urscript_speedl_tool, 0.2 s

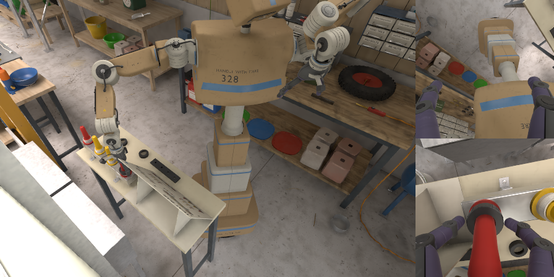R -390 1002 716, 1 100 0, -62 0 79, 60, tips 0 -39 146, 0 38 146. L 348 540 730, -3 96 27, -99 1 -11, 126, tips 0 75 146, 0 -74 147. Base. Camera 1962, 2 73 68, 100 -2 0

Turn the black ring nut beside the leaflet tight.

speedl(in_tool([0.000, 0.000, -0.002, -0.01, 0.02, -0.02]), a=5) # right
rq_move(132) # right
set_thumb([0.000, 0.000, 0.000]) # right
set_index([0.000, 0.000, 0.000]) # right
speedl(in_tool([0.000, 0.000, 0.000, 0.00, 0.00, 0.00]), a=5) # left
rq_move(0) # left
set_thumb([0.000, 0.000, 0.000]) # left
set_index([0.000, 0.000, 0.000]) # left
set_base([0.000, 0.000, 0.00])
